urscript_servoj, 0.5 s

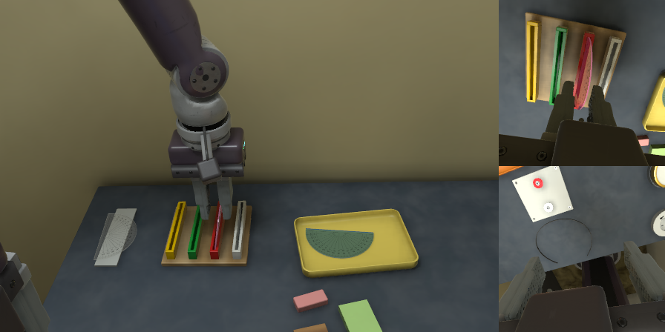R joints -32 30 33 84 0 33 32, 413 32 256, 0 0 -100, 0 -100 0, 94. L joints 34 76 8 74 0 22 63, 432 443 65, 0 0 -100, 99 13 0, 20. Torso joints 884. Camera 617 -87 552, -19 78 -60, 98 19 -7
servoj([-0.5581, 0.5156, 0.5813, 1.4615, -0.0007, 0.5833, 0.5578]) # right
rq_move(0) # right
servoj([0.5987, 1.3220, 0.1437, 1.2923, -0.0028, 0.3828, 1.1024]) # left
rq_move(200) # left
set_torso([0.884])

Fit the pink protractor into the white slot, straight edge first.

servoj([0.6021, 1.3797, 0.1456, 1.2457, -0.0021, 0.3705, 1.0986]) # left
